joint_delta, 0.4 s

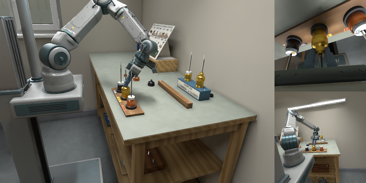R joints -33 46 -60 116 34 77 -30, 395 -55 98, -48 16 -86, -30 -95 -1, 25. Torso joints 551. Base. Camera 215 -931 432, 25 89 -39, 97 -26 2

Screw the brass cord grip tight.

R536510480524596530622490 B500500500
